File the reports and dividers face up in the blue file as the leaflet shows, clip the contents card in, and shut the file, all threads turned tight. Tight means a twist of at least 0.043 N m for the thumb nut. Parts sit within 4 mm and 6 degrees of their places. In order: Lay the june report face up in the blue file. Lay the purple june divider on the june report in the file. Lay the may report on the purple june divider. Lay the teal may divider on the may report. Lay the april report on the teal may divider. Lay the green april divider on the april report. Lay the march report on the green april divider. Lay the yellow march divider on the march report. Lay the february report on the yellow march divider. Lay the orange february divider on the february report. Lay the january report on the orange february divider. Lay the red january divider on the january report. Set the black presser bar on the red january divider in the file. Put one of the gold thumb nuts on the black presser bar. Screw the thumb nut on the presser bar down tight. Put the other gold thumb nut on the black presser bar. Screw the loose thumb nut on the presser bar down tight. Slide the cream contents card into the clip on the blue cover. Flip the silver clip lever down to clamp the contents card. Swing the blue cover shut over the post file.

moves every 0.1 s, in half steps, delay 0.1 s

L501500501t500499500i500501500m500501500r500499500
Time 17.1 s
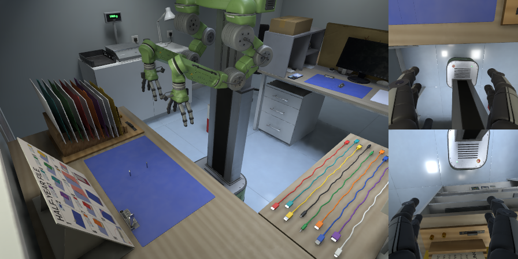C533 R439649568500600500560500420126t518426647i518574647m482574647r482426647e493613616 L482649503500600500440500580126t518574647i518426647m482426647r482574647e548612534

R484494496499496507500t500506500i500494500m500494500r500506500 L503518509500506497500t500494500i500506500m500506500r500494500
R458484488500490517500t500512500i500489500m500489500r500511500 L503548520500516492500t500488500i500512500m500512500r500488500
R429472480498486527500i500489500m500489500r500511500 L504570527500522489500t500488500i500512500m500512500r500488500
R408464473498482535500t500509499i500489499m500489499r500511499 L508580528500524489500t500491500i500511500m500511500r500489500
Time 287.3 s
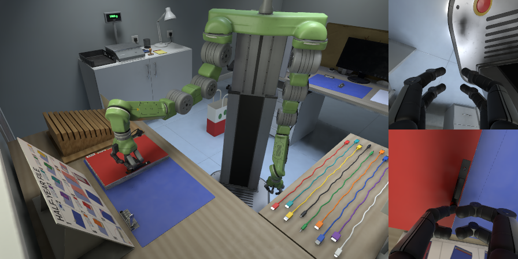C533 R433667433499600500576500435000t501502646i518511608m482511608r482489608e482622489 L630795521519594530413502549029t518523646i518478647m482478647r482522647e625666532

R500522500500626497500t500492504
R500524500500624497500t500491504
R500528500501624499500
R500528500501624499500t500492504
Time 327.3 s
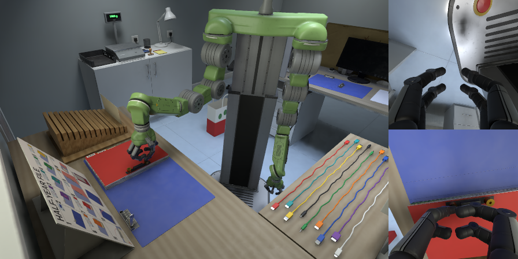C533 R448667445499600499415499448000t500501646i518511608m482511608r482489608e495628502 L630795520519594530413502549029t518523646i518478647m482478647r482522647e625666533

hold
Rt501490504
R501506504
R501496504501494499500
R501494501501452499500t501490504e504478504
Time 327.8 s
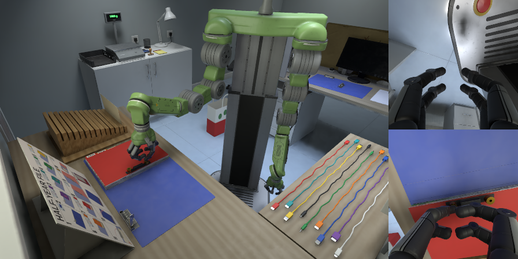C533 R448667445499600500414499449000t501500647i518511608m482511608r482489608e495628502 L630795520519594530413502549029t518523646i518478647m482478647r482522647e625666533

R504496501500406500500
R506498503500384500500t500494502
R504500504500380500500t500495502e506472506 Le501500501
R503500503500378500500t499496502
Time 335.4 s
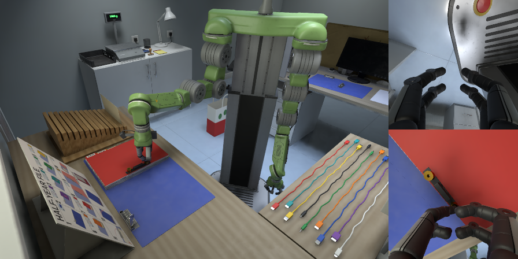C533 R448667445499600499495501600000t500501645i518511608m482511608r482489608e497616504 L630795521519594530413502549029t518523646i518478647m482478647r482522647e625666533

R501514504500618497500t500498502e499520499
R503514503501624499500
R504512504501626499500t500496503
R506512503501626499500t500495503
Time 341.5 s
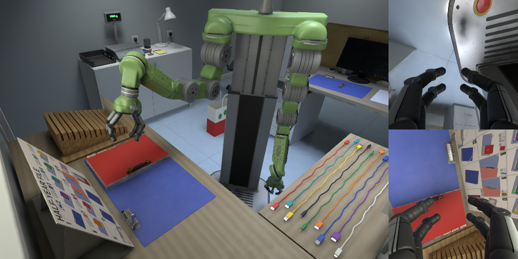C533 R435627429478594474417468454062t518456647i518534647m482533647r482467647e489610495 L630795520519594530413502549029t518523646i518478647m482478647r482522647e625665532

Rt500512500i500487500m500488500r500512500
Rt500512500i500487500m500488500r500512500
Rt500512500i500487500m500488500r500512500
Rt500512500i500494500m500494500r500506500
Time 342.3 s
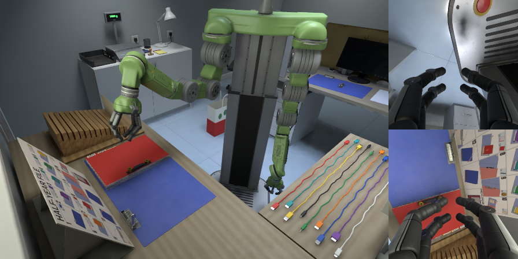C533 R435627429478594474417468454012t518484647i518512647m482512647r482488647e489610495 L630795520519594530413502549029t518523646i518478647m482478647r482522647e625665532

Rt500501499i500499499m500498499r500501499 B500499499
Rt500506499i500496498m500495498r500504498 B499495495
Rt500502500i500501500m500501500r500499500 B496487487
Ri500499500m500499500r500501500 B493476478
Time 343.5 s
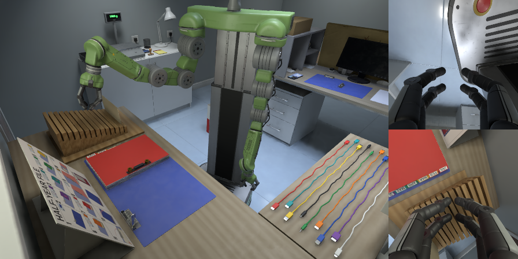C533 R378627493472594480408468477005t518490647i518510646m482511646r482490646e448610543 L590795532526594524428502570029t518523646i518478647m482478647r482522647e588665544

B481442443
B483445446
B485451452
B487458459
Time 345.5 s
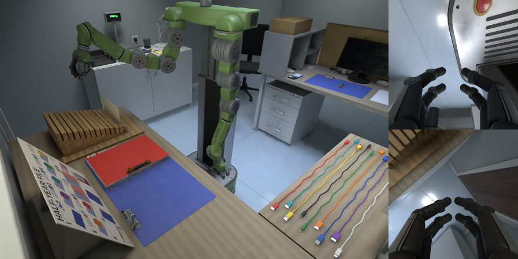C533 R333627580464593492407464497005t518490647i518510646m482511646r482490646e417611607 L551795556531594516451502587029t518523646i518478647m482478647r482522647e553665568

R433500529530470530500
R429494528531470531500
R431490524532470533500
R432486522532470533500
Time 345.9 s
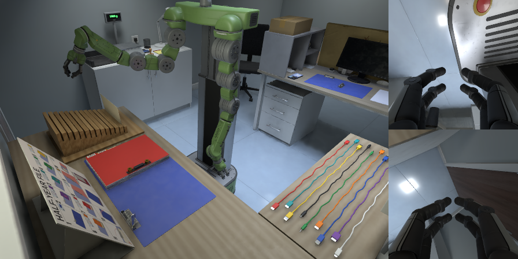C533 R319627587447585501419450470005t518490647i518510646m482511646r482490646e414614607 L551795556531594516451502587029t518523646i518478647m482478647r482522647e553665568

R433480521534472534500
R435476519534474534500
R436472515534474534500
R441468514535476536500
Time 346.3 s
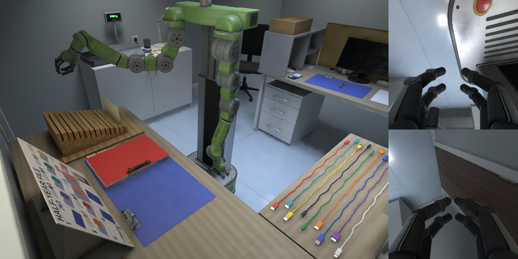C533 R303624591429570507440445442005t518490647i518510646m482511646r482490646e412618607 L551795556531594516451502587029t518523646i518478647m482478647r482522647e553665568

R446466511535476536500
R449464508537478534500
R455458505538480536500e499510501
R459456504539482534500e501508504
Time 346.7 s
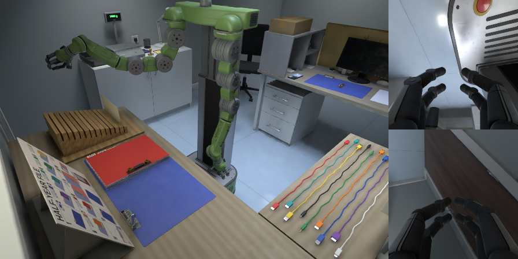C533 R290616594413549509465452420005t518490647i518510646m482511646r482489646e410621608 L551795556531594516451502587029t518523646i518478647m482478647r482522647e553665568

R465456501539482534500
R470456498539484534500
R476456493539484534500
R479456487539484534500
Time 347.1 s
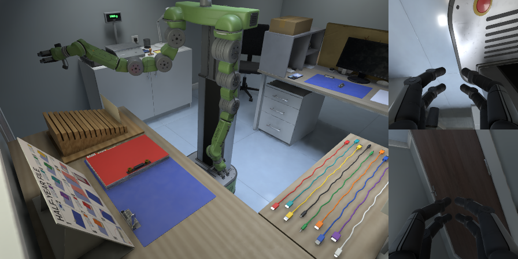C533 R281607594403524507486472405005t518490647i518510646m482511646r482489646e410623608 L551795556531594516451502587029t518523646i518478647m482478647r482522647e552665568

R485458484539484534500
R489460480539484534500
R494460475539486534500
R500462472539486534500
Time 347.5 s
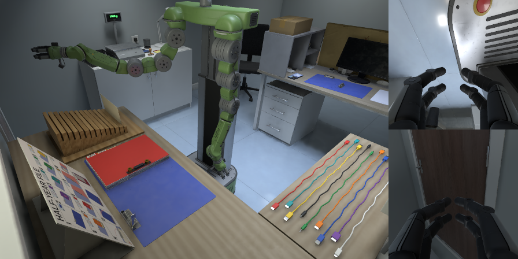C533 R277597590400499499501500400005t518490647i518510646m482511646r482489646e409625609 L551795556531594516451502587029t518523646i518478647m482478647r482522647e552665568

R507464468539484534500
R510470465539486534500e503492506
R516472462538486536500e506472506 Le501500501
R519476462535486533500
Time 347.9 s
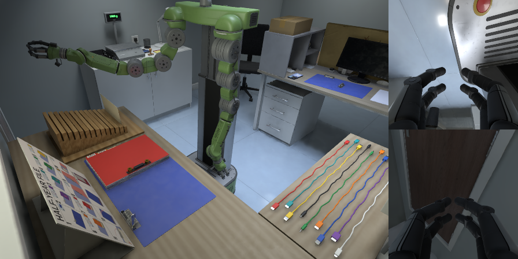C533 R277590583404477485507530405005t518490647i518510646m482511646r482489646e409625610 L551795556531594516451502587029t518523646i518478647m482478647r482522647e552665567

R514488475523490520500
hold
R504498499
hold
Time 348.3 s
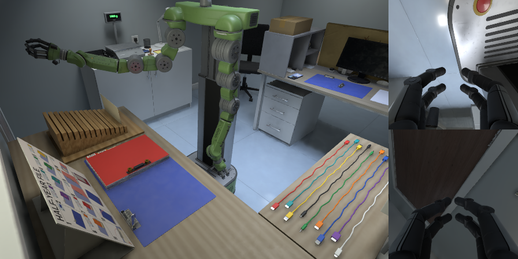C533 R279587577410466474508547412005t518490647i518510646m482511646r482489646e410620611 L551795556531594516451502587029t518523646i518478647m482478647r482522647e553665568

R506496497503500503500
R516492482515494516500e497510500
R526490463528488528500
R534494455535486536500
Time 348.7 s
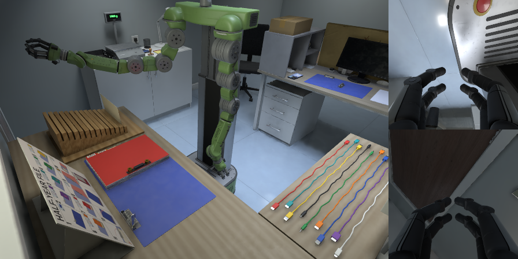C533 R281586575413462469506554416005t518490647i518510646m482511646r482489646e410621611 L551795556531594516451502587029t518523646i518478647m482478647r482522647e553666568

R540496452537486537500
R546502452537486537500
R550506454535484538500
R554512455534484540500
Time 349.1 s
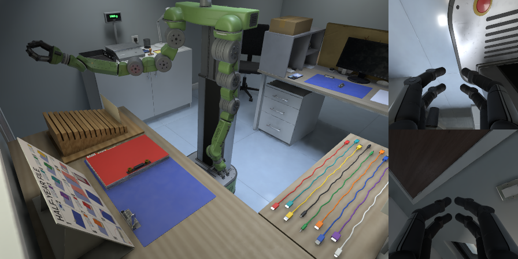C533 R290586564429452449497575434005t518490647i518510646m482511646r482489646e409624612 L551795556531594516451502587029t518523646i518478647m482478647r482522647e553666568

R558516457534484540500
R561526459532484541500
R562530461532482541500
R565536464531482543500
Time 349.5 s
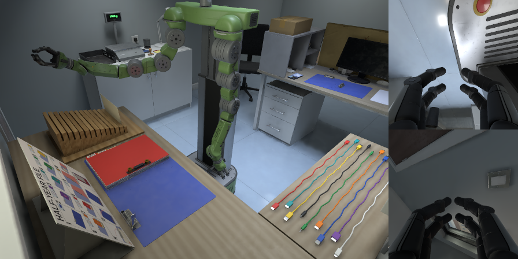C533 R302591554450449430480585452005t518490647i518510646m482511646r482489646e409627613 L551795556531594516451502587029t518523646i518478647m482478647r482522647e553666568

R571540466529480544500
R574546472527480544500
R575548479525480543500
R578552485522478545500
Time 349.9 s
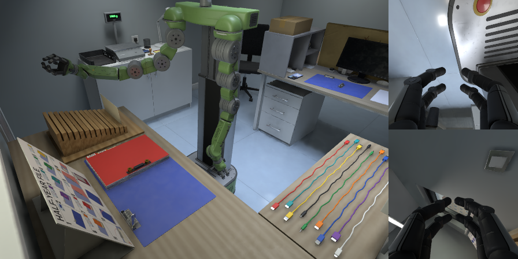C533 R317601546476454414458584466005t518490647i518510646m482511646r482489646e408630614 L551795556531594516451502587029t518523646i518478647m482478647r482522647e553666568

R579554489521478547500
R579558495518478547500
R581562502515476547500
R579562509514474548500
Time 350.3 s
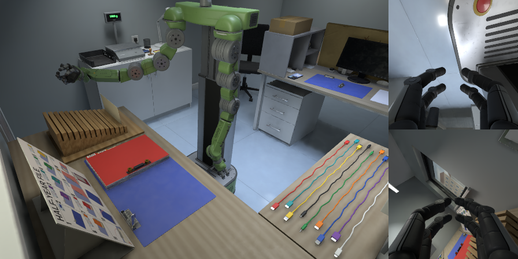C533 R334614544503464407437572470005t518490647i518510646m482511646r482489646e408632615 L551795556531594516451502587029t518523646i518478647m482478647r482522647e553666568

R576564515511476548500
R572566519507476550500
R571570523507476550500
R568570526505476551500e493494504
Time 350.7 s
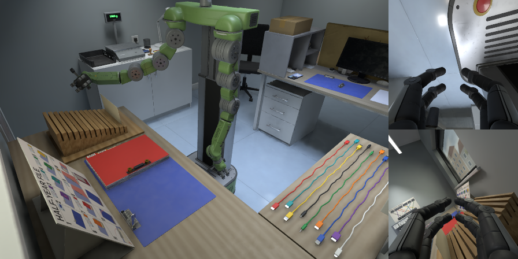C533 R350629547530477407421549463005t518490647i518510646m482511646r482489646e408634616 L551795556531594516451502587029t518523646i518478647m482478647r482522647e553666568

R563572530503476551500e493492504
R555570530501478547500e491494503
R547568527500480542500
R535554524498484535500
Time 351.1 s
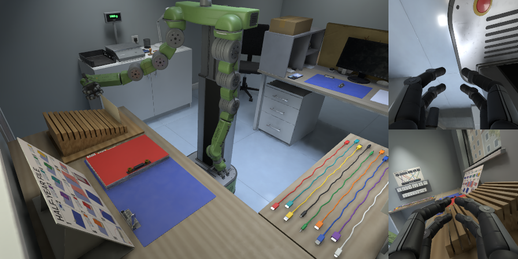C533 R363645554549493413416521451005t518490647i518510646m482511646r482489646e408634617 L551795556531594516451502587029t518523646i518478647m482478647r482522647e552665568

R524538519498488527500
R515520510500492514500
hold
hold
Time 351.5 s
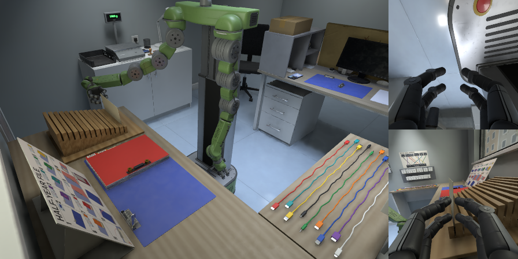C533 R368653557556500417417507445005t518490647i518510646m482511646r482489646e407634618 L551795556531594516451502587029t518523646i518478647m482478647r482522647e552665567

hold
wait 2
R503496500
hold
hold
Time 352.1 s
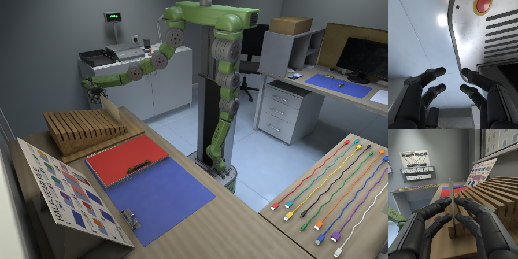C533 R368652557556501417417507444005t518490647i518510646m482511646r482489646e407634618 L551795556531594516451502587029t518523646i518478647m482478647r482522647e552665567

hold
R511500483
R521502468500500503500
R523500469
R517498480
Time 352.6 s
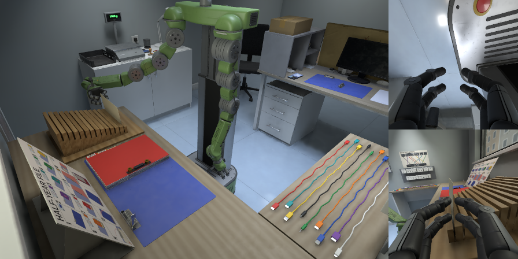C533 R369653553556501417417507444005t518490647i518510646m482511646r482489646e409636616 L551795556532594516451502587029t518523646i518478647m482478647r482522647e552665567

R510498490
R507500496
R504498499
hold
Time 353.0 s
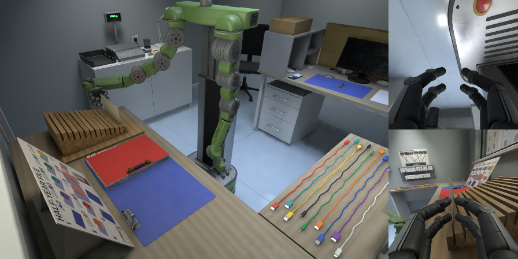C533 R372653550556501417417507444005t518490647i518510646m482511646r482489646e411638615 L551795556531594516451502587029t518523646i518478647m482478647r482522647e552665567

hold
Rt500503500i500498500m500498500r500502500
Rt500505500i500496500m500496500r500504500
Rt500505500i500496500m500496500
Rt500504500i500496500m500495500r500504500
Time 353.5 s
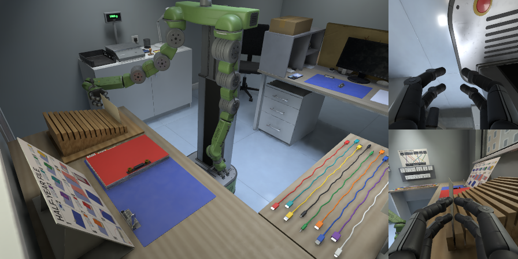C533 R372653550556501417417507444000t518493647i518508646m482509646r482492646e411638615 L551795556531594516451502587029t518523646i518478647m482478647r482522647e552665567

Rt500501500i500499500m500499500r500501500
Rt500506497i500492496m500492496r500508496
hold
Rt500507497i500491497m500492497r500508497
hold
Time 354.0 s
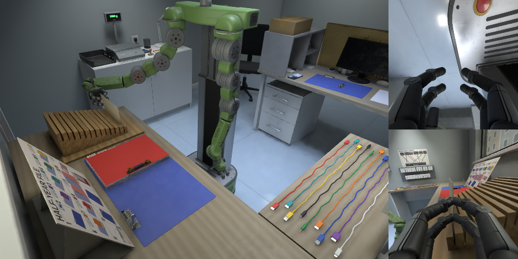C533 R372653550556501417417507444000t518496646i518505646m482505646r482495646e411638615 L551795556531594516451502587029t518523646i518478647m482478647r482522647e552665567

Rm500494498r500506498
Rt500501498i500497498m500497498r500503498
Rt500494500i500505500m500504500r500496500
Rt500489500i500510500m500508500r500491500
Rt500490501m500508501
hold
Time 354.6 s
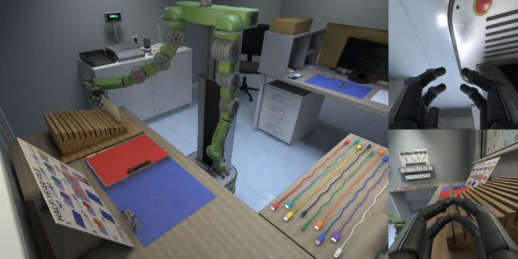C533 R372653550556501417417507444001t518491646i518508646m482509646r482492646e411638615 L551795556531594516451502587029t518523646i518478647m482478647r482522647e552665567

hold
hold
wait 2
R501498501
R494498511
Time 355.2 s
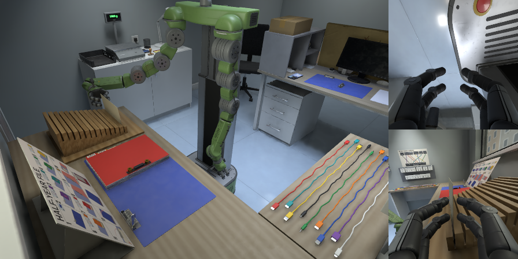C533 R372653550556501417417507444014t518485647i518515646m482515647r482485646e411638615 L551795556531594516451502587029t518523646i518478647m482478647r482522647e552665567

R487498521
R483498525500502497500
R481498524
R490498515
